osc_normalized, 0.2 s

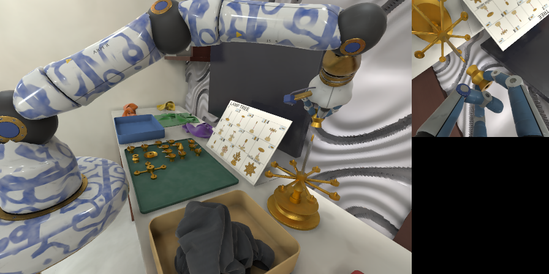R 720 -181 1129, 59 39 -71, 58 41 71, 26, tips 0 28 103, 15 6 146, -17 7 147. Base. Camera 203 -461 1255, 46 80 -39, 88 -48 4

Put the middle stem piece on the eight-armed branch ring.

[-0.004, 0.002, -0.017, 0.000, 0.000, 0.000, 0.85, 0.000, 0.000, 0.000, 0.000, 0.000, 0.000, 0.000, 0.000, 0.000, 0.000, 0.000, 0.000]
